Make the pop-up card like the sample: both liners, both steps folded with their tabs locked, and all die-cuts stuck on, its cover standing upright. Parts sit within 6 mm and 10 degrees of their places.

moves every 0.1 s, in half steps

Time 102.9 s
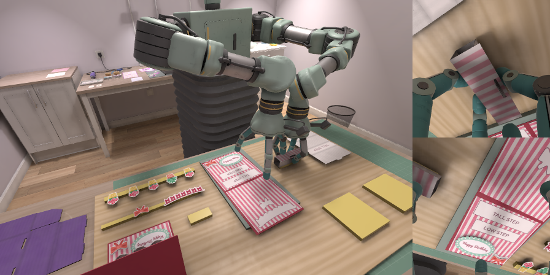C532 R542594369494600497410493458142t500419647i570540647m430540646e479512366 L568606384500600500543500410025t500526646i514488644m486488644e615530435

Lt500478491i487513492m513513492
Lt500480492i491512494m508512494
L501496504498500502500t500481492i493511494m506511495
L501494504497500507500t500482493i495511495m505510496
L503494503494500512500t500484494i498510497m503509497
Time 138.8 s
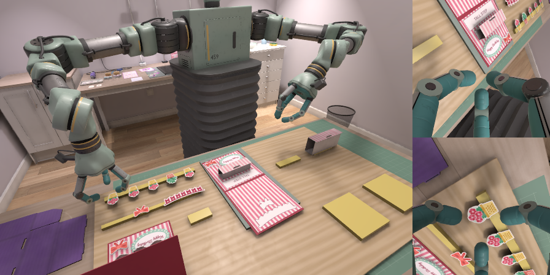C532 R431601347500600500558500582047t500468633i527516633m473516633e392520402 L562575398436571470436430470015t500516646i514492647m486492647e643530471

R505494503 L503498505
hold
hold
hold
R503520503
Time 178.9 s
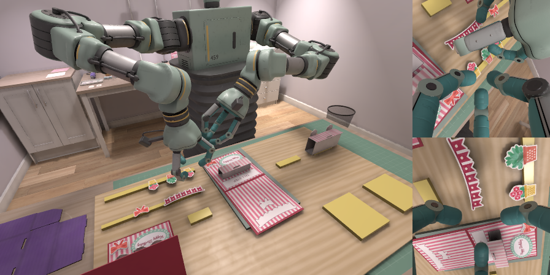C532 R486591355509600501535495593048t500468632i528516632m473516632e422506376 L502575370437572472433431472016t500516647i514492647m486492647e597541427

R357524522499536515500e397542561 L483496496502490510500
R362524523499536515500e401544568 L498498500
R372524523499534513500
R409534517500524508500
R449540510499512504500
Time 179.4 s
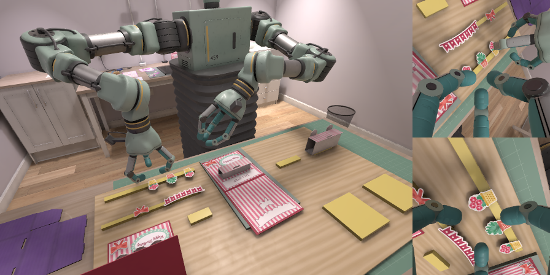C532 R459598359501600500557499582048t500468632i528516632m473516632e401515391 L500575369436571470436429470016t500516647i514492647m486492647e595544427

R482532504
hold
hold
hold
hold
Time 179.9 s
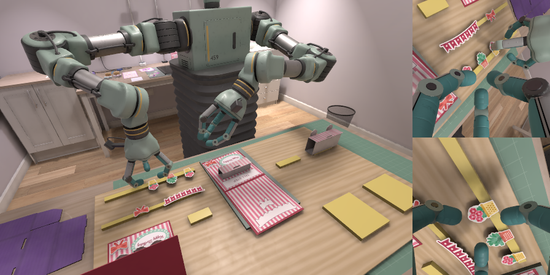C532 R458601359500600500557500582048t500468632i528516632m473516632e400516392 L500575369436571470436429470016t500516647i514492647m486492647e595543427

hold
hold
R503496503 L503496503
R505496503 L503496505
hold
R503496503
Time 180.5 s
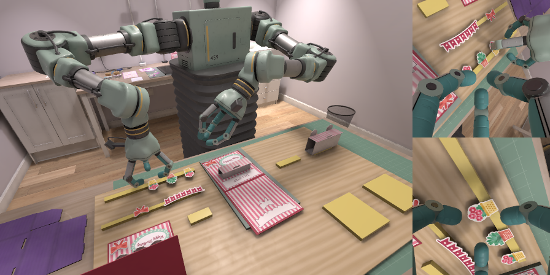C532 R458601360500600500557500582048t500468632i528516632m473516632e400516392 L501575370436571470436429470016t500516647i514492647m486492647e596543427

L501498504
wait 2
R502520502500502500500
R502540502
R503548503
R500538502
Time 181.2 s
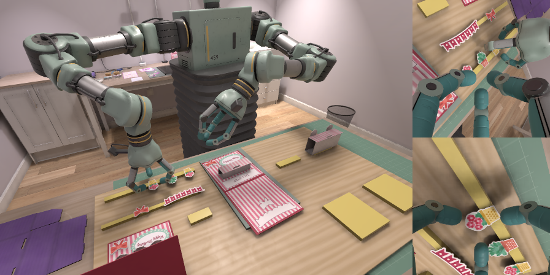C532 R458608360500600500558500581048t500468632i528516632m473516632e402518390 L501575370436571470436429470016t500516647i514492647m486492647e596543427

R501522504500500500500
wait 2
R500496502
hold
Rt500504500i496498500m503498500
Rt500512500i490494500m510494500
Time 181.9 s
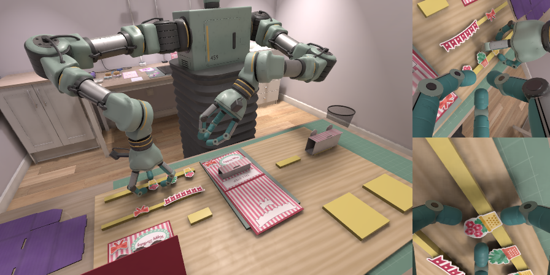C532 R458610360500600500558500581046t500469633i527515632m473516632e403519389 L501575370436571470436429470016t500516647i514492647m486492647e596543427

Rt500511500i490494500
Rt500512500m510494500
Rt500501500i501501499m510494500
Rt500499498i497498498m501499498
hold
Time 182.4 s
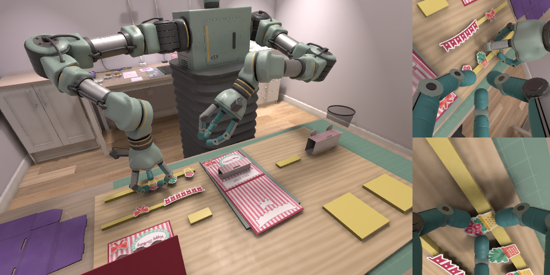C532 R458609360500600500558500581030t500478633i523512633m482511634e403519389 L501575370436571470436429470016t500516647i514492647m486492647e596543427

Rt500499499i497499499
Rm500500499
hold
R501496504
R501488504
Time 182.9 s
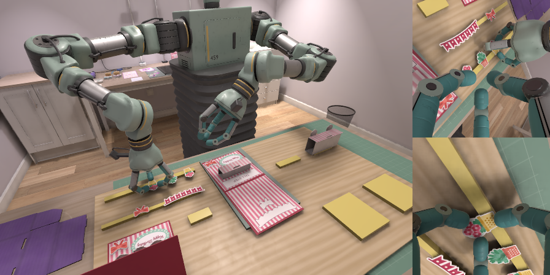C532 R458610360500600500558500581031t500477632i522512633m481511632e403519389 L501575370436571470436429470016t500516647i514492647m486492647e596543427

R501476504
R505452503500498500500i498499499
R513434505499490494500m501501500
R535430508493460477500
R555440514487426460500
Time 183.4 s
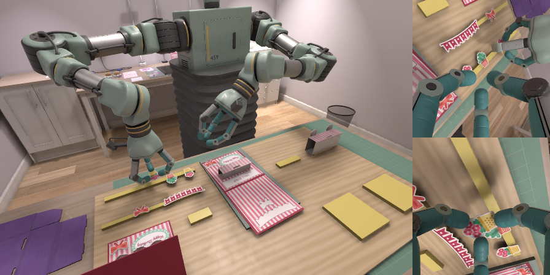C532 R462599360508600498547498588031t500477632i522512633m481511632e400517392 L501575370436571470436429470016t500516647i514492647m486492647e596543427

R570452519480402447500m501500499e465504537
R576458519478394441500e474504529
R578462517478398441500e487502513
R575464516481402445500e503502495
R573466514482406447500m501500500e518500479
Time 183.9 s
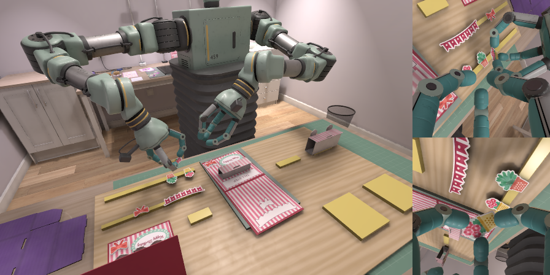C532 R479590364548588506472509596031t500477632i522512632m481511632e395517398 L501575370436571470436429470016t500516647i514492647m486492647e596543427

R573466512482408449500
R568468511483416451500
R558472511484428458500
R542478511489448470500
R524486507494470483500
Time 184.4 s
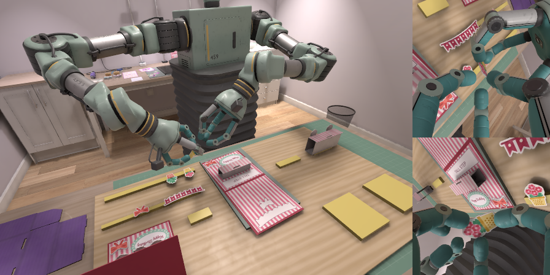C532 R493584366564572528433533566031t500477632i522512632m481511632e402518390 L501575370436571470436429470016t500516647i514492647m486492647e596543427

R510492506
hold
hold
hold
hold
L494506499498496498500
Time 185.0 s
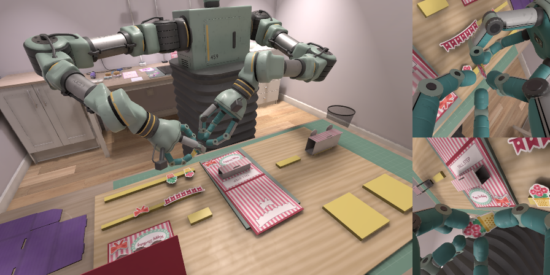C532 R493584366564571530432535564031t500477632i522512632m481511632e403518389 L501575370436571470436429470016t500516647i514492647m486492647e596543427

L487514497495494497500
L480520494
L480520494496498499500
L482518494
L485516495
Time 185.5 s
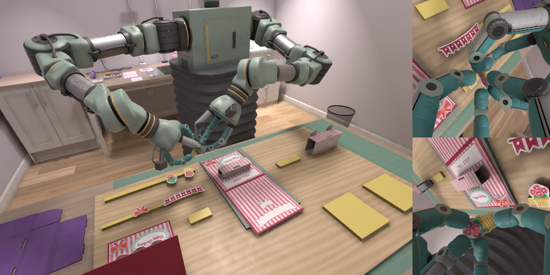C532 R493584366564571530432535564031t500477632i522512632m481511632e403518389 L497580368437571467436429470016t500516647i514492647m486492647e592546427

L491510496
hold
hold
hold
Lt500496500i495502500m504502500
Lt500497499i495502498m504502498
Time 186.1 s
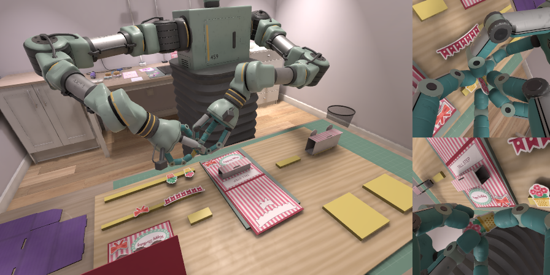C532 R493584366564571530432535564031t500477632i522512632m481511632e403518389 L496581367437571467436429470014t500515647i513493647m487493647e590547426

Lt500495498i493504497m507504497
Lt500499499i498501499m501501499
Lt500497499i496503498m504503498
Li496503498
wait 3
Lt500498499
hold
hold
Ri499500500
Ri500500501m501500500
